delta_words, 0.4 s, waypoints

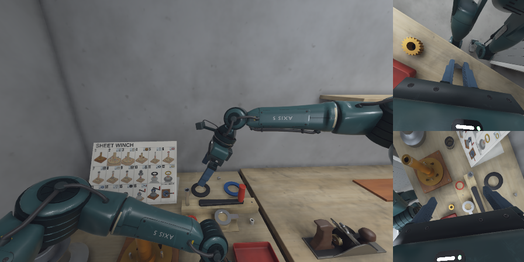R 26 278 381, -43 90 6, 15 0 99, 110. L 56 521 126, 11 94 -33, -93 -1 -36, 20. Base. Head -18 19. Camera 544, 0 33 94, 100 0 0

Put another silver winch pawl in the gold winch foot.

R tipaway 0 L left 43 up 33 near 9 ccw 5 close 19 B499500500
